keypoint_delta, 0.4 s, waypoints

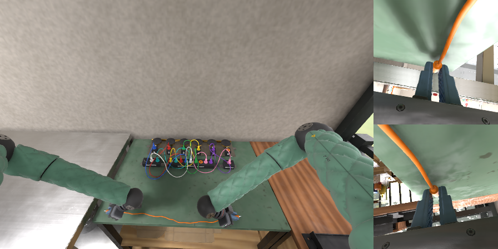R 243 789 312, 74 67 8, -11 0 99, 11. L -397 788 338, -74 67 4, -6 0 -100, 11. Base. Camera 812, 0 58 81, 100 0 0

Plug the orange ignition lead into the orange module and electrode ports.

R512432516478520508482519487 L616436509516517511512514489 B500500500
